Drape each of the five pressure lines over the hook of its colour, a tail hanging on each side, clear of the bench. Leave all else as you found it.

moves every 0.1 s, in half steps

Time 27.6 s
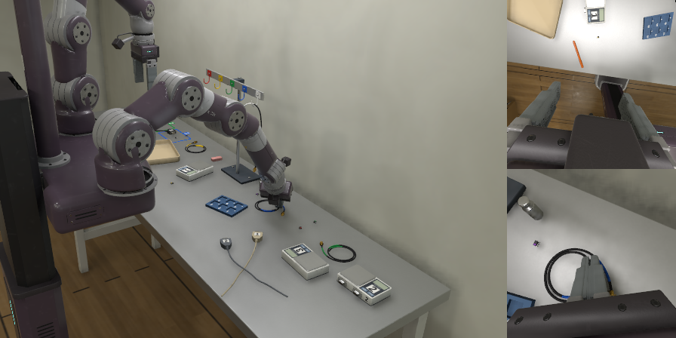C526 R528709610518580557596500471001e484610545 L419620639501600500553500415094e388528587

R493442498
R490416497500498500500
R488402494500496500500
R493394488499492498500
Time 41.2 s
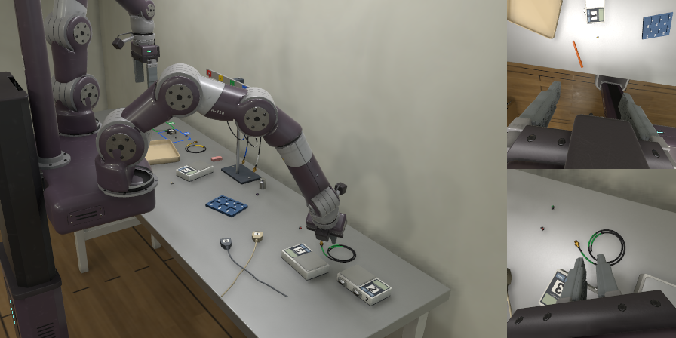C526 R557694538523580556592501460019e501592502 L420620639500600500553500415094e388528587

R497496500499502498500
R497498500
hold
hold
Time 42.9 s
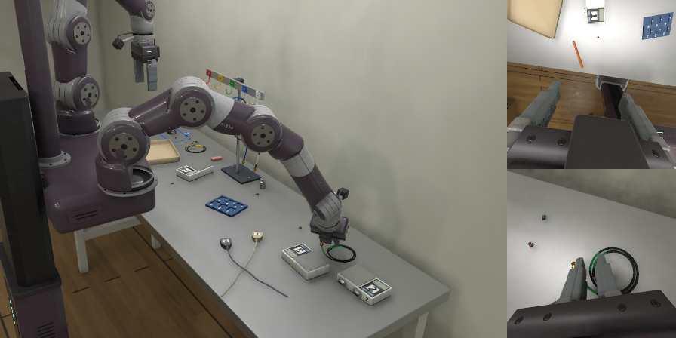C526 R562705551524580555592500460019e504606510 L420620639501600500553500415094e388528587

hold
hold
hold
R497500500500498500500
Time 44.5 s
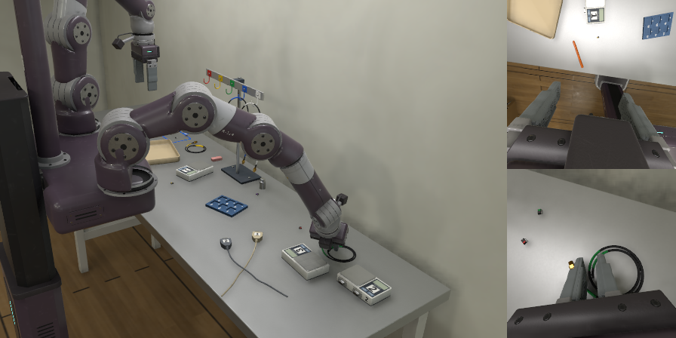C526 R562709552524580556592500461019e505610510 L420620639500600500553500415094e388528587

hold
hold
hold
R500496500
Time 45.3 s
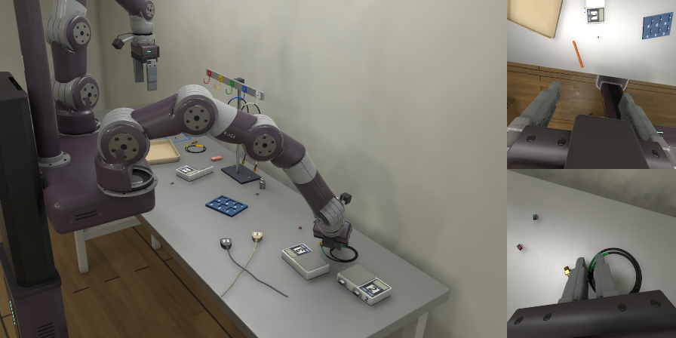C526 R565709553524580555592500461016e506611511 L420620639501600500553500415094e388528587

R481496492499472498500
R480496483499464498500
R485498476500464500500
R492500479501464502500
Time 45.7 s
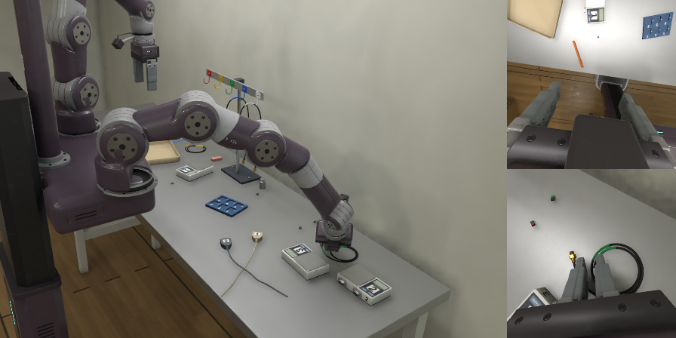C526 R562709549509580559599500486016e507613507 L420620639501600500553500415094e388528587

R494500482500466500484
R493500490500478500500
R492498496
hold
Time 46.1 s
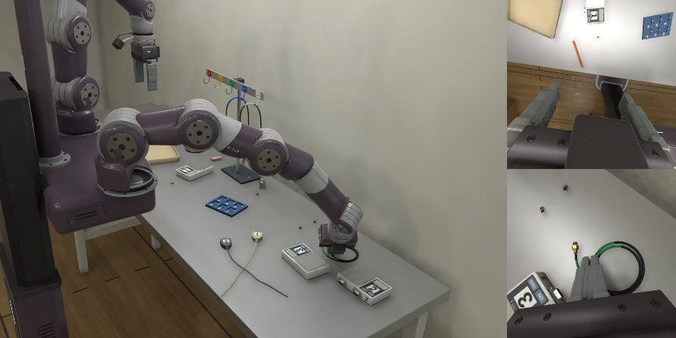C526 R561709547501580560600500499001e509617505 L420620639500600500553500415094e388528587

hold
hold
hold
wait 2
R500472500
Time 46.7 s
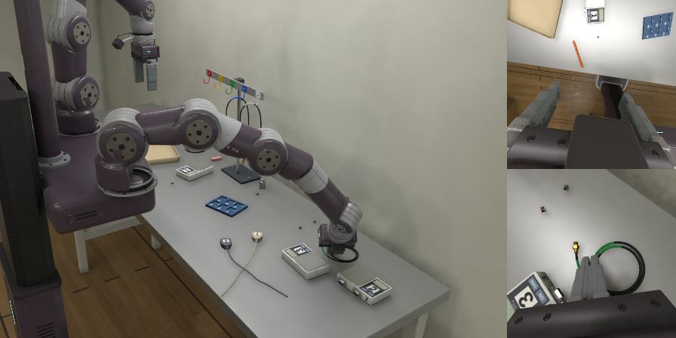C526 R561709547501580560600500499001e509617505 L420620639500600500553500415094e388528587

R504442502
R505414504500502500500
R505400506501506502500
R503406508504518502500
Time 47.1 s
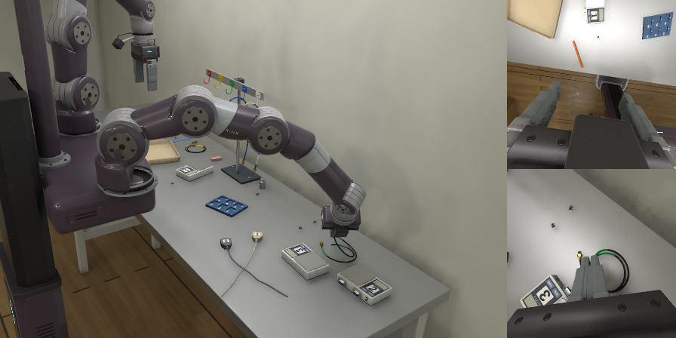C526 R562693548502580560600500496001e508602506 L420620639500600500553500415094e388528587

R499424508508530504500
R496442508509534506500
R498454507509536506500
R498460507508536504500
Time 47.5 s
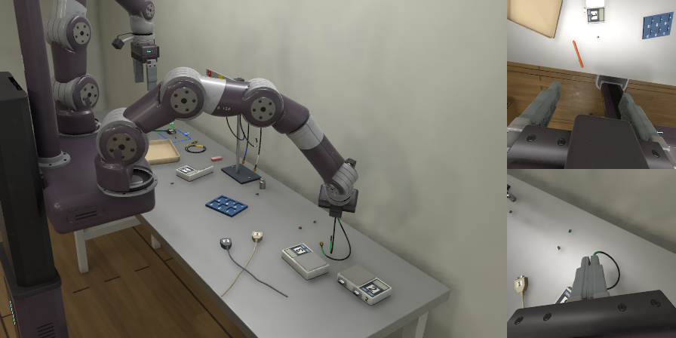C526 R562680550516576563596504471001e504587506 L420620639500600500553500415094e388528587

R495460506508536504500
R495458506508536504500
R495458504507536502500
R495458504507536502500
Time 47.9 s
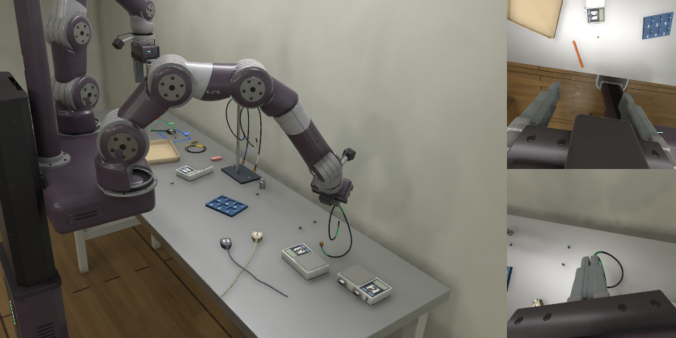C526 R562671551531573561584509447001e497577507 L420620639500600500553500415094e388528587

R496458505507536502500
R496458505507536502500
R495458504507538502500
R494458502507538502500
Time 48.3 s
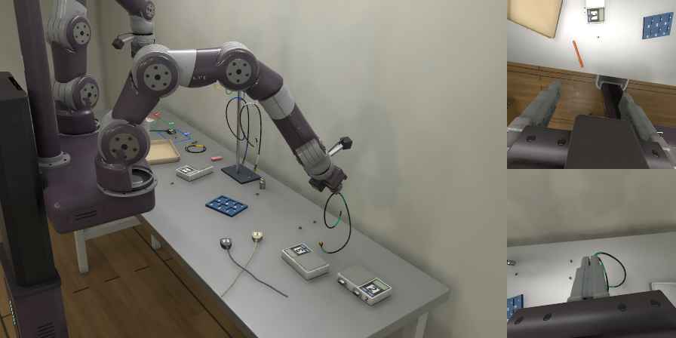C526 R561662552546571553565514426001e489569509 L420620639500600500553500415094e388528587

R494456502505536504500
R496454501505536504500
R496454501505536504500
R496454501505538504500
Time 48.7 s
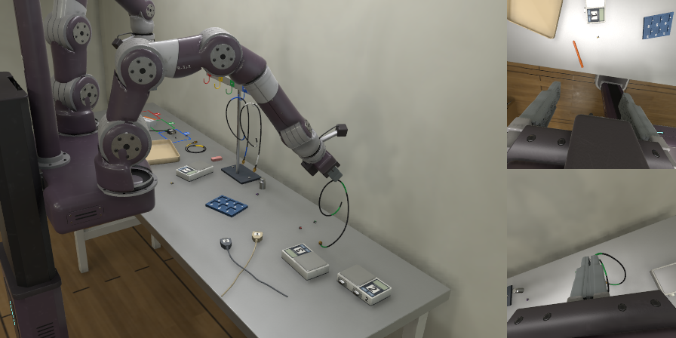C526 R560653552557570542542519411001e480563512 L420620639500600500553500415094e388528587

R496452501505538504500
R496450501505536504500
R496448501505536504500
R494448499505536506500
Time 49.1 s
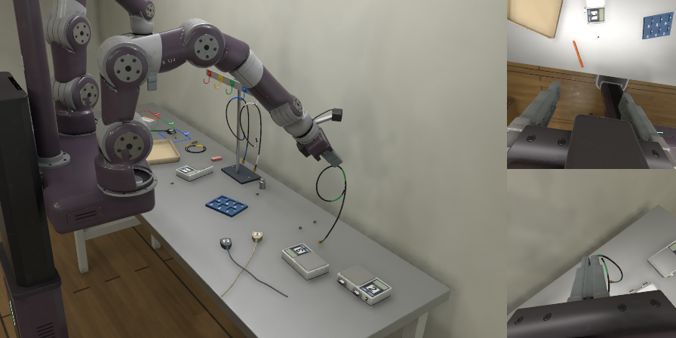C526 R559642552565571527515523404001e471559513 L420620639500600500553500415094e388528587

R493448498505538506500
R493446500506538505500
R489448506506536505500
R481452512508536507500
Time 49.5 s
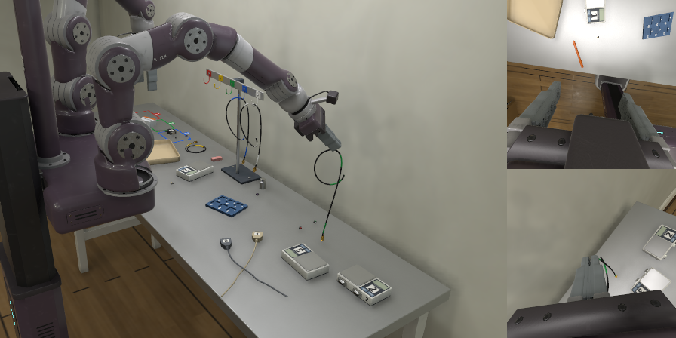C526 R558631553567573512487528405001e465556515 L420620639500600500553500415094e388528587

R473458520508536507500
R464464529509536506500
R457472537509536506500
R451480541510536507500
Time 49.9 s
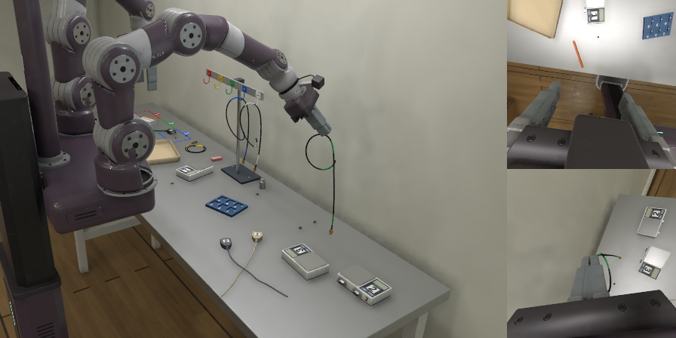C526 R550624558565576499460533414001e461555519 L420620639500600500553500415094e388528587

R446486548510536507500
R441490554512536506500
R436494558512536506500
R429496565512534503500
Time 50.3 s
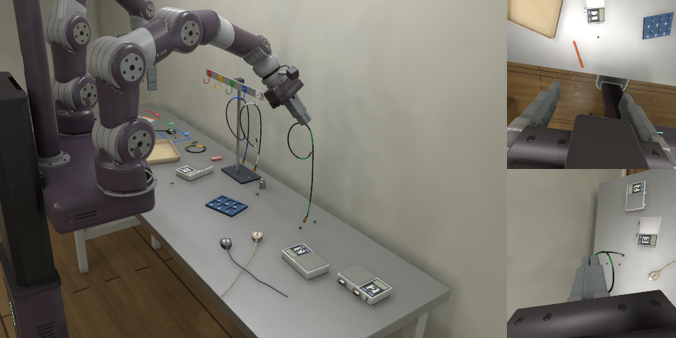C526 R537622570560579488437537432001e458556526 L420620639500600500553500415094e388528587

R424496572512530503500
R422496576510524503500
R427496569507518502500
R455498543
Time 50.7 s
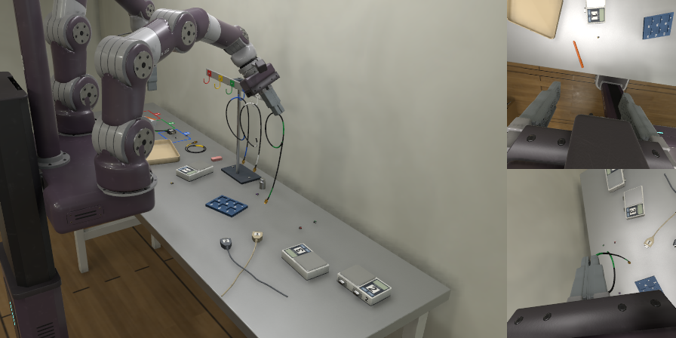C526 R520621585556581483425540448001e455558536 L419620639500600500553500415094e388528587

R485498514502502499500
hold
hold
hold
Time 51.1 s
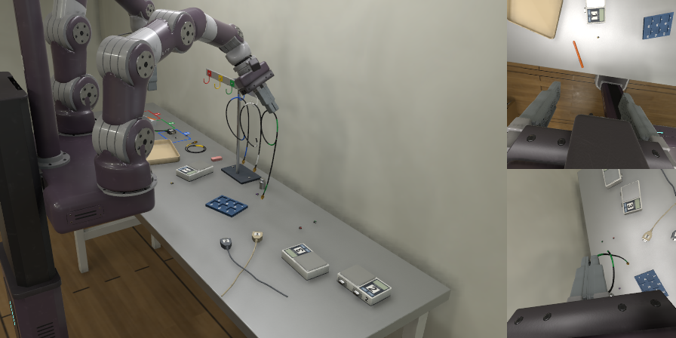C526 R518621587556581483425541449001e454558537 L420620639501600500553500415094e388528587

hold
R500498497
hold
hold
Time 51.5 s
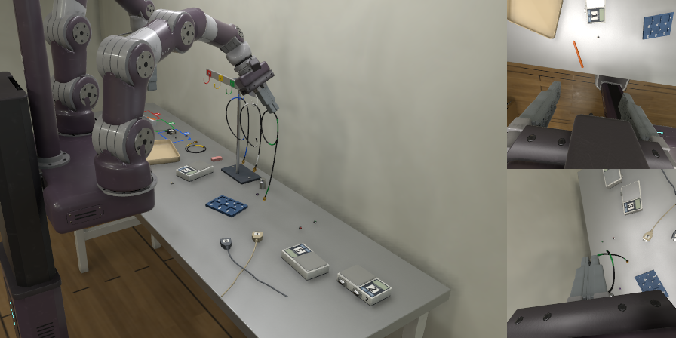C526 R518621587556581483425541449001e454558537 L419620639501600500553500415094e388528587

hold
hold
hold
B500503500
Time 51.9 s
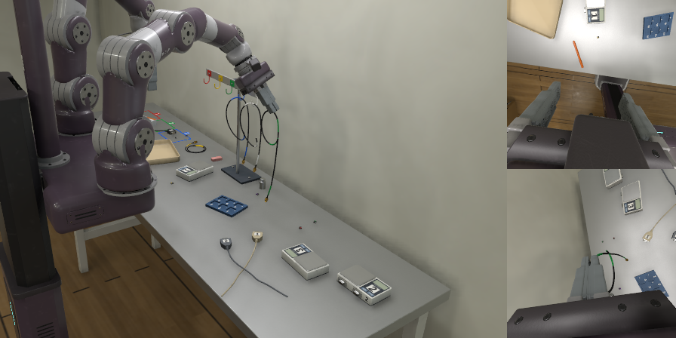C526 R518621587556581483425541449001e454558537 L419620639501600500553500415094e388528587

B499510501
B499521502
B498533503
B498543504
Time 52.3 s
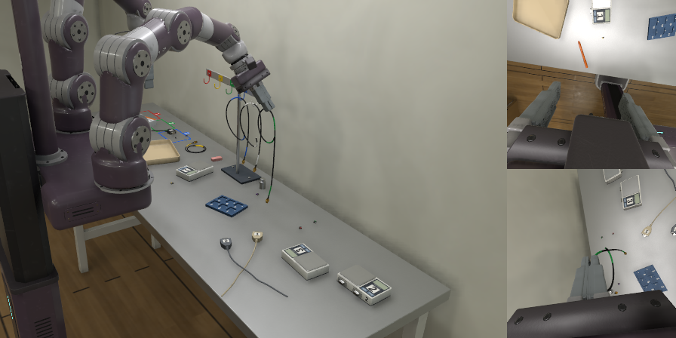C526 R514621593556581484425541448001e449558545 L415619645500600501553501415094e383528594

R492498509 B497551505
B497557506
B497561506
B496562506
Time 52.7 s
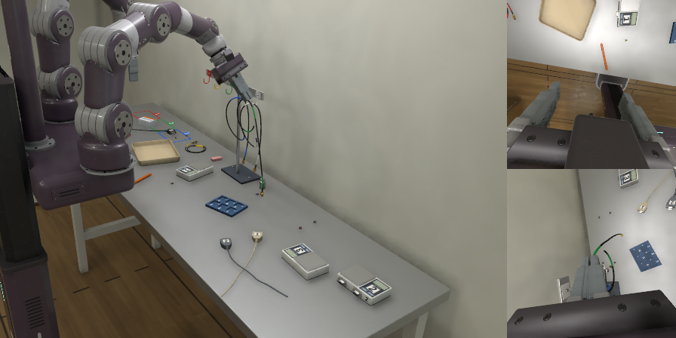C526 R498621616556581484426541447001e435558565 L398620666501600500555500416094e368528613

B496562507
B497560506
B497555505
B497547505
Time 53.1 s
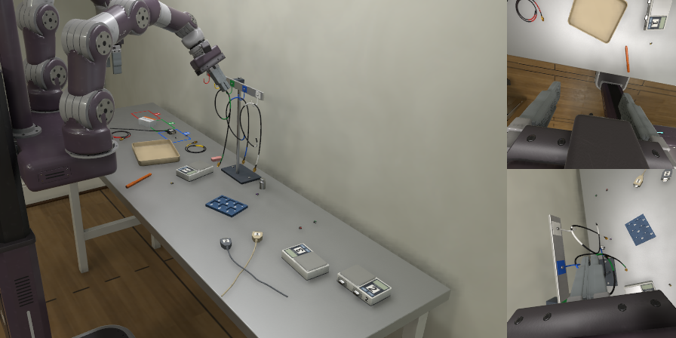C526 R480621640557581485427541445001e419558587 L380620688501600500556500417094e351528634

B498539504
B499529503
B499518502
R503500493501500502500
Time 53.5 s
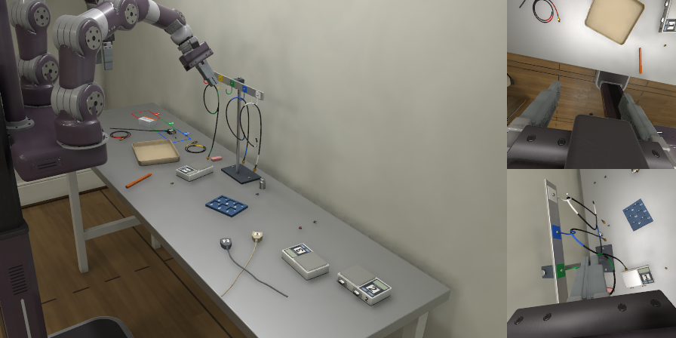C526 R472621651557581485427541445001e411558597 L371620698501600500557500418094e342528644

hold
hold
hold
hold
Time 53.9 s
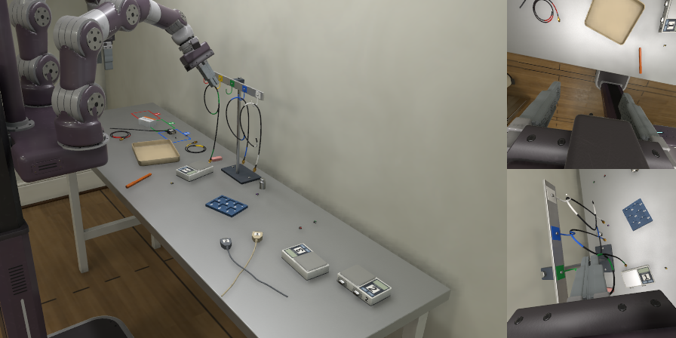C526 R473621650556582486427541445001e411558598 L371620697500600500557500418094e342528644

hold
hold
hold
hold
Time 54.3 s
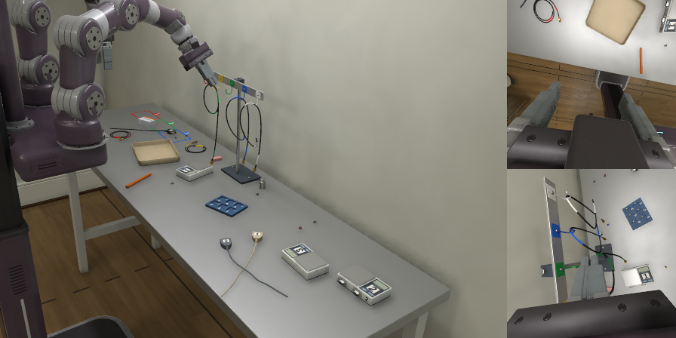C526 R472621651556581486427541445001e411558598 L371620698501600500557500418094e342528644

hold
hold
hold
hold
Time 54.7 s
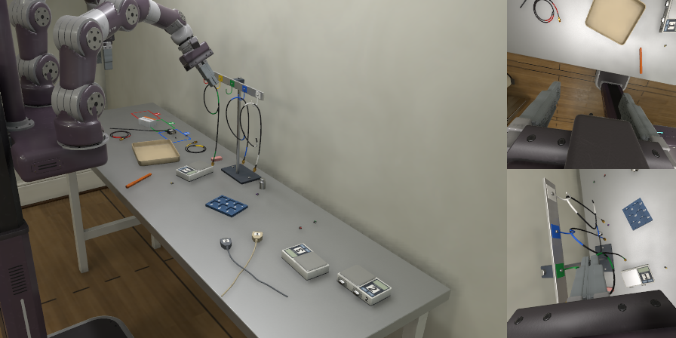C526 R472621651556581486427541445001e411558598 L371620698501600500557500418094e342528644

hold
hold
hold
hold
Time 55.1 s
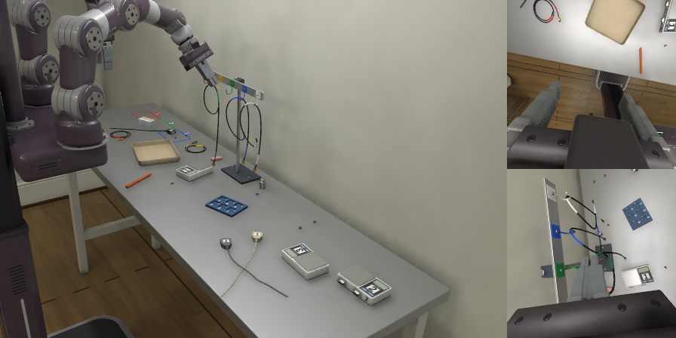C526 R472621651556581486427541445001e411558598 L371620698501600500557500418094e342528644

hold
hold
hold
hold
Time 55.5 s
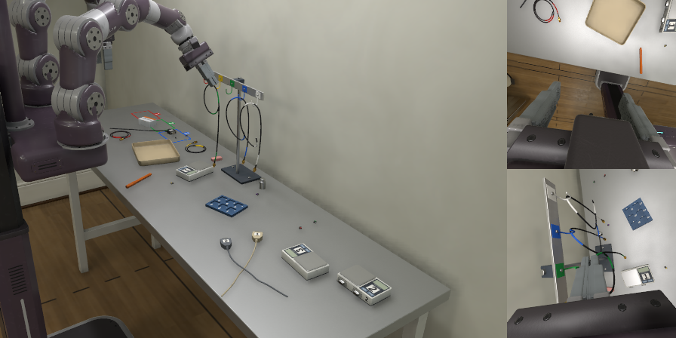C526 R472621651556581486427541445001e411558598 L371620698501600500557500418094e342528644

hold
hold
hold
hold
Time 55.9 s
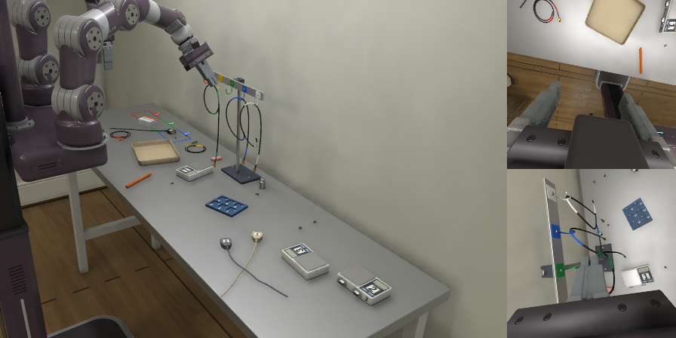C526 R472621651556581486427541445001e411558598 L371620698501600500557500418094e342528644

hold
hold
hold
hold
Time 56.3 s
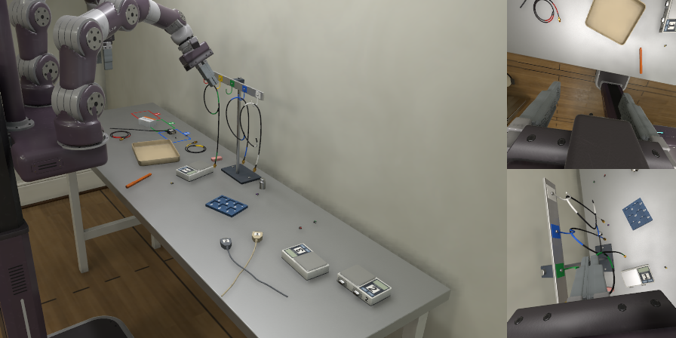C526 R472621651556581486427541445001e411558598 L371620698501600500557500418094e342528644

R518496512
R537496526
R541498528
R538498525
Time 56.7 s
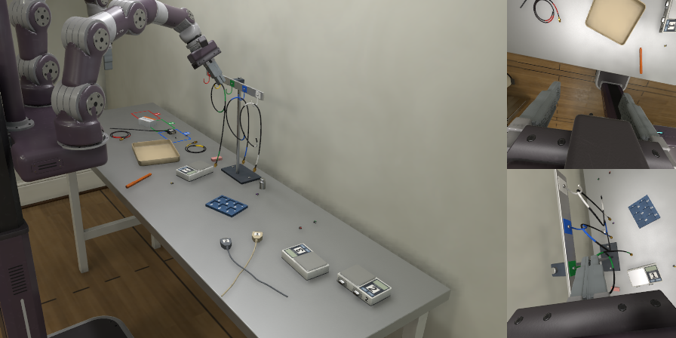C526 R479621656556582485427540445001e415562603 L371620698501600500557500418094e342528644

R535498520
R528500517
R509506521
R491514523
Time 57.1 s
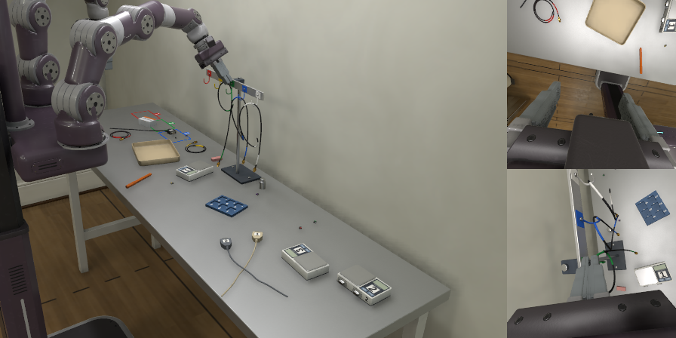C526 R483622661556582485427540445001e419566608 L371620698501600500557500418094e342528644

R481520522
R479528516
R481530508
R481532501
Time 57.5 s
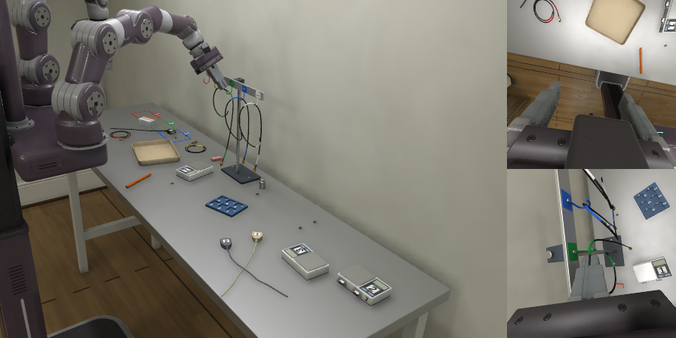C526 R479628665556581485427541445001e418569611 L371620698501600500557500418094e342528644

R483532497
R484534494
R486534493
R486534493
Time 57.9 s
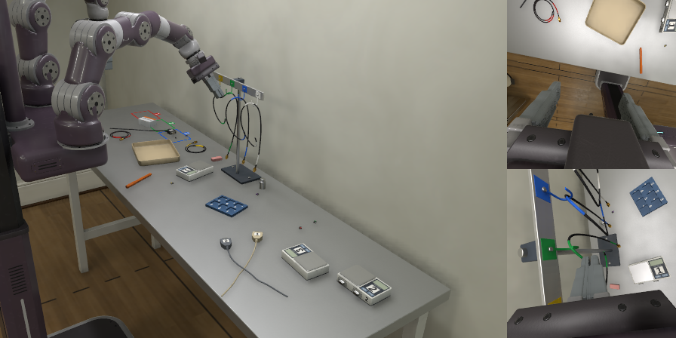C526 R476636664556581486427541445001e416571611 L371620698501600500557500418094e342528644

R484534491
R487532492500500500510
R490520492500500500507
R494508494501500502503
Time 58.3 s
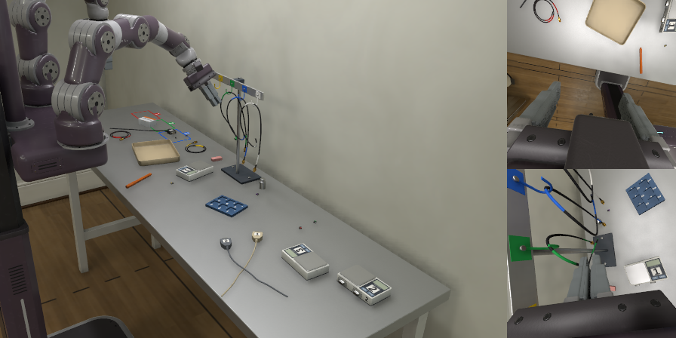C526 R474642663557581486427541445007e415573611 L371620698501600500557500418094e342528644

R496500493
hold
hold
hold
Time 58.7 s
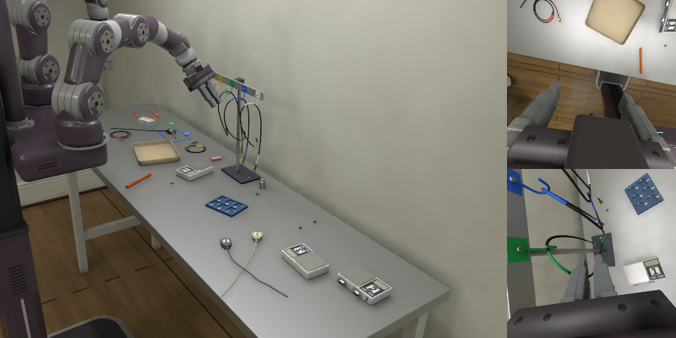C526 R473642662556582486427541445013e415572610 L371620698501600500557500418094e342528644

hold
hold
hold
hold
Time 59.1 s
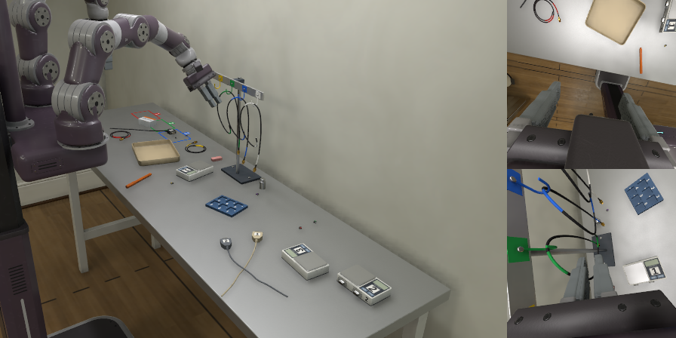C526 R473642662556582486427541445013e415572610 L371620698501600500557500418094e342528644

hold
hold
hold
hold
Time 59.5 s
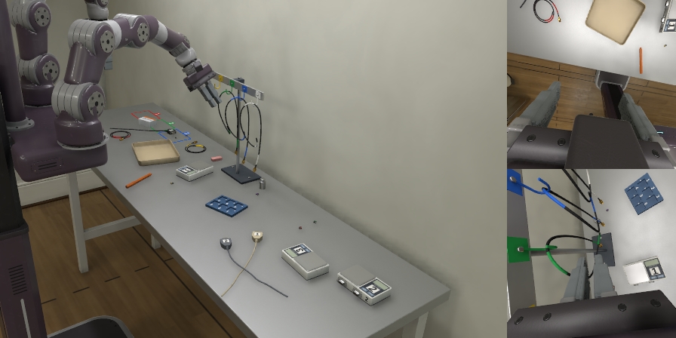C526 R473642662556582486427541445013e415572610 L371620698501600500557500418094e342528644

hold
hold
hold
hold
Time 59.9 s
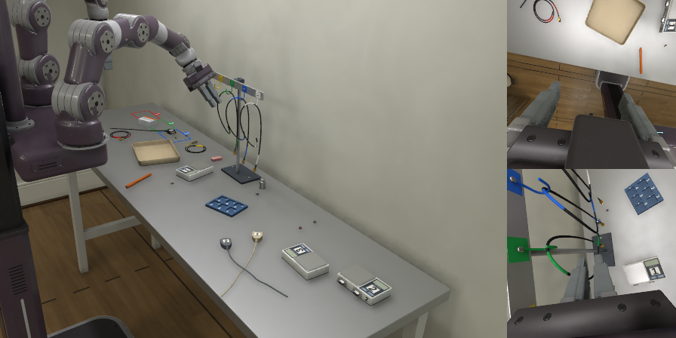C526 R473642662556582486427541445013e415572610 L371620698501600500557500418094e342528644

hold
hold
hold
hold
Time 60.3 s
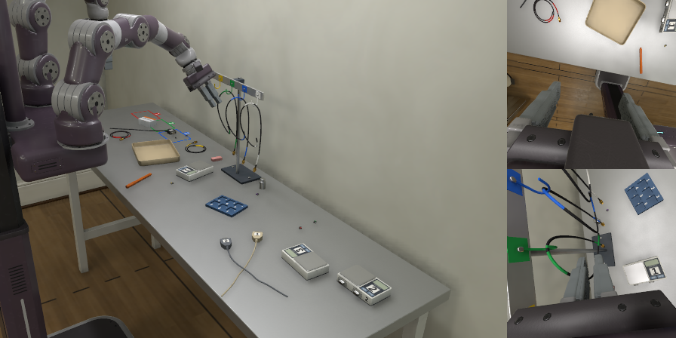C526 R473642662556582486427541445013e415572610 L371620698501600500557500418094e342528644

hold
hold
hold
hold
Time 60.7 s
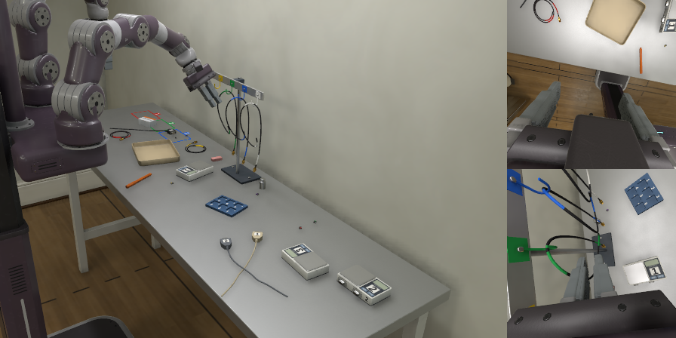C526 R473642662556582486427541445013e415572610 L371620698501600500557500418094e342528644

hold
hold
hold
hold
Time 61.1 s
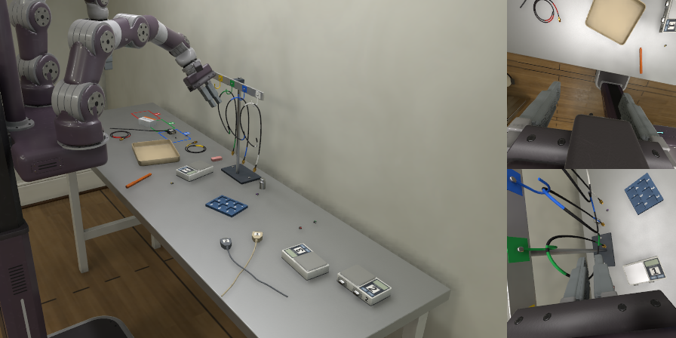C526 R473642662556582486427541445013e415572610 L371620698501600500557500418094e342528644

hold
hold
hold
R488476489 L511512502500484500495
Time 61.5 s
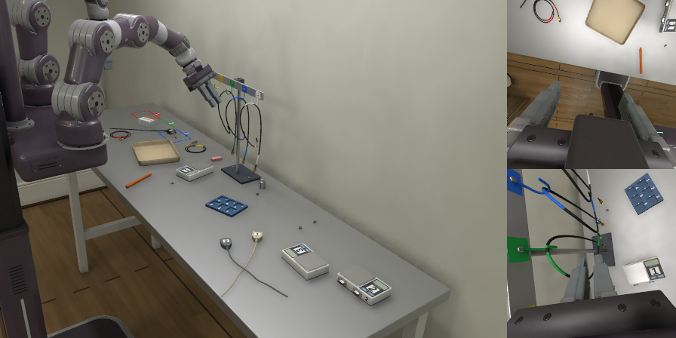C526 R473641662556582486427540445013e415572610 L371620698501600500559500419094e342528644

R475456481 L522528507500468500489
R459452465497500499500 L526534509500464500500
R453460445494502499503 L527534511500462500495
R473474417487502499500 L528532510502462499500
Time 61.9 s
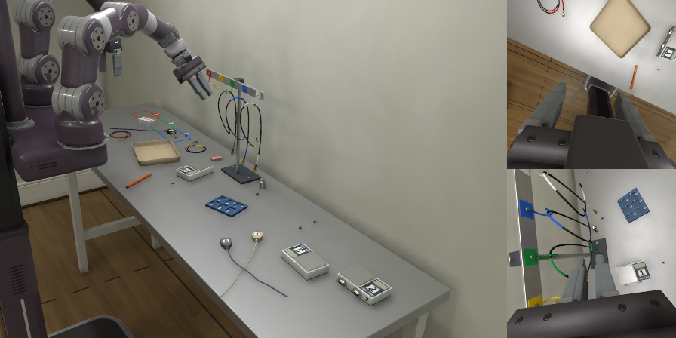C526 R465632653557580484427540444016e409563603 L377628701500600499579500438078e347530651

R499490395477500498503 L527532508502462499494
R514500385473500499500 L527532508500462500500
R517502385473498499503 L528532510500464500495
R515500386476498499500e494488448 L528534510500464500500e513506516
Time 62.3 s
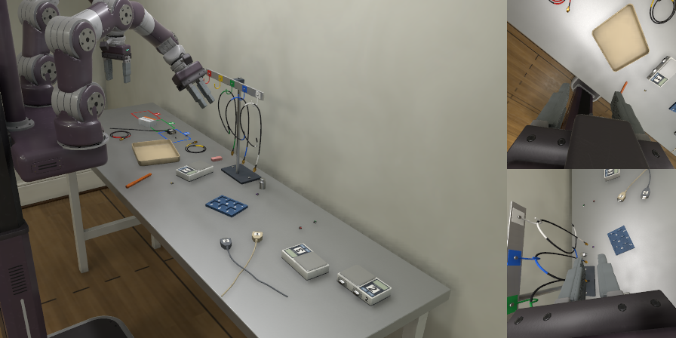C526 R469632630559575471429531436022e408558592 L383636704500600499593500462067e353533658

R514500387478496500500e496484450 L527534511500462500494e527518530
R514500387479494502500e497468456 L526532509498462501500e518508519
R515502389482494505505e502458460 L528532510497462499495e527522530
R515502389486492507500e502458460 L528534510497464499500e527526530
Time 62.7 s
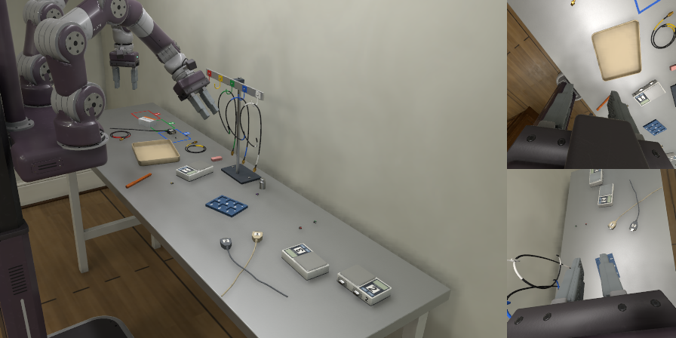C526 R473633606559572464432520429027e407552582 L389643706500600497600500491056e358538665

R515502389488492508500e501456458 L527534511497464499494e527524530
R513502390491490511500 L526532509497464499500
R512504391493490514500e502460460 L527532508496462498495e513516516
R510504392494490516500 L527532508496462498500
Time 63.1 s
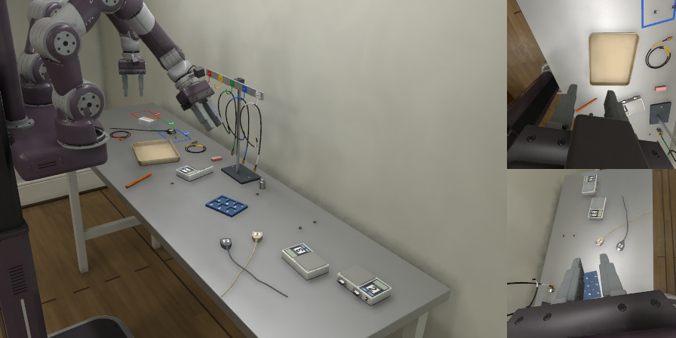C526 R477634583555576465437510423027e407543572 L395651709501600494598500519045e364544672

R510504392495490518500 L527532511494464499495
R513504393498490518500 L528532510495464496500
R510504400498492518500 L528532510495464496494
R503500436498496511500 L528532510494464494500
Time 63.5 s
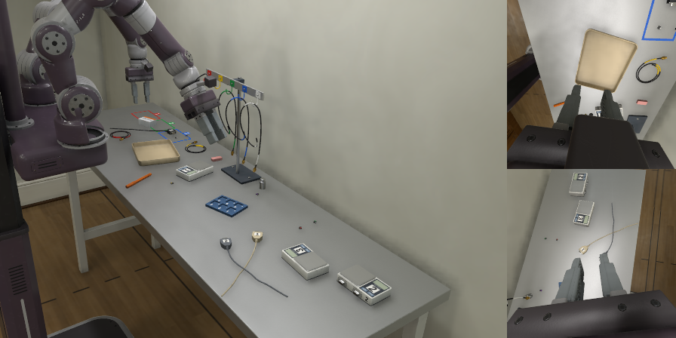C526 R480635562547582467441501419027e407539564 L402658711505599489589501545034e369551678

L528532510494464494495
R498498497 L527532511494464494500
L527530511493464493495
L527530511493464490500
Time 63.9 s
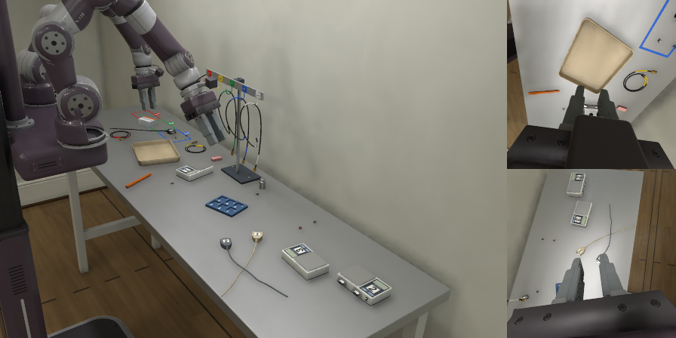C526 R480635561546582466442500419027e407538563 L408666714512598486574500567024e372558683

L528530510493464490497
L528530510493464490500
L529530512493464490500
L529528512495466489500
